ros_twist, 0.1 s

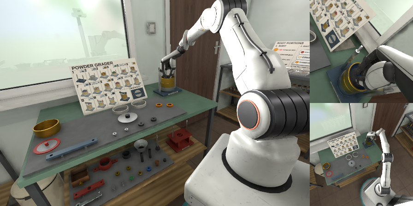R 691 -397 121, 3 1 -100, 96 27 3, 5, tips 22 56 177, 34 81 178, 9 83 177, -14 58 86, -31 57 78. Base. Camera 56 403 392, 63 -64 -43, -73 -68 -6

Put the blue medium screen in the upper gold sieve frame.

twist: {linear: {x: 0.002, y: -0.001, z: 0.076}, angular: {x: 0.00, y: 0.00, z: 0.00}}
gripper: {position: 0.011}
thumb: {thumb_x: 0.000, thumb_y: -0.019, thumb_z: 0.000}
index: {index_x: 0.000, index_y: 0.000, index_z: 0.000}
middle: {middle_x: 0.000, middle_y: 0.000, middle_z: 0.000}
ring: {ring_x: 0.001, ring_y: -0.001, ring_z: 0.016}
little: {little_x: -0.002, little_y: -0.005, little_z: 0.011}
cmd_vel: {linear: {x: 0.000, y: 0.000}, angular: {z: 0.00}}
